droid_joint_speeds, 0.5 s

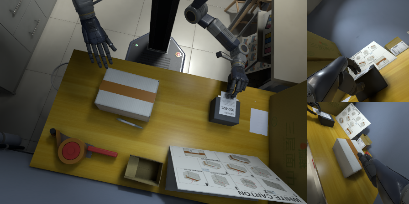R joints 79 87 -101 123 70 -43 17, 413 -205 930, 5 3 -100, 84 54 6, 30, tips 56 104 74, 27 144 96, 4 154 102, -18 144 97, -40 123 85. L joints 72 -4 -12 83 100 -64 -105, 447 405 826, 84 -3 -54, -54 2 -84, 32, tips 15 -24 125, 23 -70 125, 6 -71 125, -10 -40 66, -22 -39 60. Torso joints 562. Base. Camera 826 52 1645, -30 1 -95, -21 98 7

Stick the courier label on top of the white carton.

[0.00, 0.00, 0.00, 0.00, 0.00, 0.00, 0.00, 0.69, -0.002, -0.001, 0.000, 0.000, 0.000, 0.000, 0.000, 0.000, 0.000, 0.000, 0.000, 0.000, 0.000, 0.000, 0.000, -0.03, 0.03, -0.03, -0.02, 0.02, 0.05, 0.00, 0.72, 0.000, -0.010, 0.000, 0.000, 0.008, 0.000, 0.000, 0.008, 0.000, 0.000, 0.000, 0.000, 0.000, 0.000, 0.000, 0.000, 0.000, 0.000, 0.000]
